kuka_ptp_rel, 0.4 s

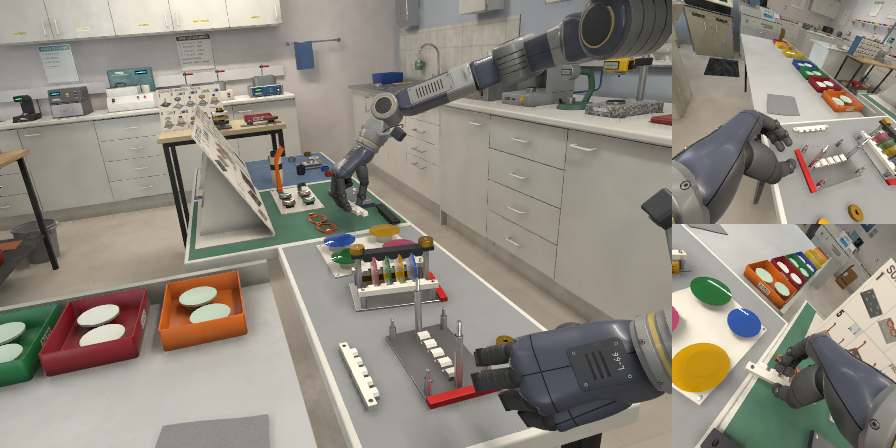R joints 90 78 -104 60 116 -45 -52, 438 -593 926, 0 0 -100, 99 13 0, 15, tips 15 30 124, 24 59 126, 7 60 126, -9 41 57, -21 41 52. L joints 82 18 -86 104 56 -57 20, 473 88 963, 1 -76 -65, -100 -1 0, 18, tips 15 -30 125, 24 -63 125, 6 -63 125, -10 -40 66, -22 -39 60. Torso joints 658. Base. Camera 712 428 1274, -21 -91 -35, -96 25 -8

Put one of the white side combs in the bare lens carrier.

R: PTP_REL {A1 2.74, A2 11.74, A3 -7.68, A4 23.85, A5 -7.32, A6 11.31, A7 25.86}
R: GRIP(0.1)
R: SET_index({index_x -0.2, index_y -1.1, index_z -0.7})
R: SET_ring({ring_x -0.3, ring_y 1.2, ring_z -0.6})
R: SET_little({little_x -0.3, little_y 0.8, little_z -1.7})
L: PTP_REL {A1 -0.66, A2 0.30, A3 0.48, A4 0.27, A5 -0.14, A6 -0.13, A7 0.65}
L: GRIP(18.2)
SET_torso({t1 -2.5})
